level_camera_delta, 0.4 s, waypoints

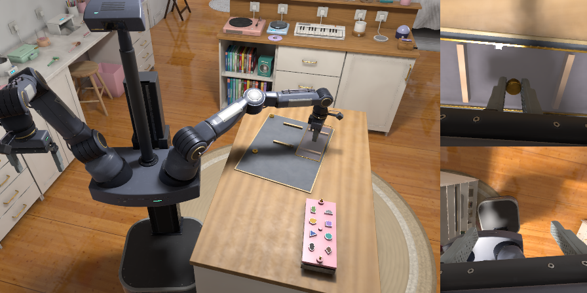R -534 699 739, 0 100 0, -100 0 -2, 110. L 440 1063 1313, 0 100 0, -43 0 -90, 21. Base. Camera 1983, -1 65 76, 100 1 0

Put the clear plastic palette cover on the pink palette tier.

R500500500500500500500 L493455466500498500479 B500500500
